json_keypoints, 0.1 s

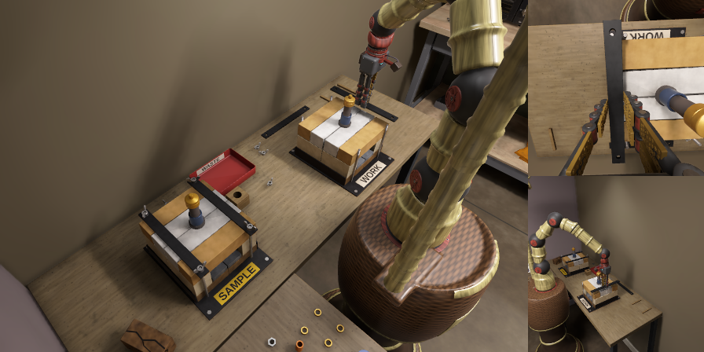R 450 -303 203, 0 1 -100, -7 100 1, 27. Base. Camera -110 685 981, 50 -45 -74, -67 -74 0
{"arm": {"points": [449.7, -304.1, 323.1, 451.6, -326.5, 202.8, 448.3, -279.2, 203.3]}, "base": [0.0, 0.0, 0.000]}

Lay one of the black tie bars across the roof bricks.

{"arm": {"points": [448.4, -297.9, 322.2, 450.6, -314.9, 202.1, 448.1, -279.7, 202.3]}, "base": [0.0, 0.0, 0.001]}
